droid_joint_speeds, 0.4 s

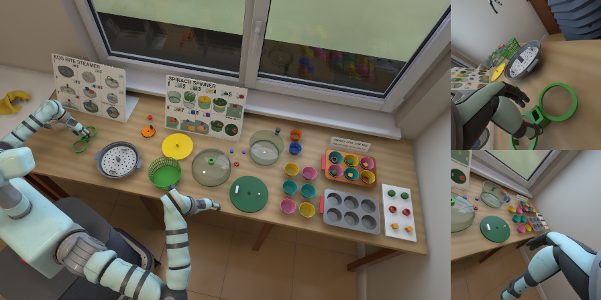R joints 19 83 11 126 105 -129 117, 421 -430 281, 0 -1 -100, 77 -64 0, 81, tips 13 -10 103, 18 89 104, 3 90 105. L joints 16 54 1 89 119 -101 -37, 435 390 52, 0 0 -100, -31 95 0, 46, tips 12 -10 105, 18 -69 105, 3 -68 106. Torso joints 227. Base. Camera 144 -679 1354, 44 27 -86, 57 -82 3

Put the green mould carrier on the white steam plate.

[0.00, 0.00, 0.00, 0.00, 0.00, 0.00, 0.00, 0.00, 0.000, 0.000, 0.000, 0.000, 0.000, 0.000, 0.000, 0.000, 0.000, -0.01, -0.10, -0.03, -0.10, -0.11, 0.05, -0.13, 0.43, 0.000, 0.000, 0.000, 0.000, 0.000, 0.000, 0.000, 0.000, 0.000, 0.000, 0.000, 0.000, 0.000]
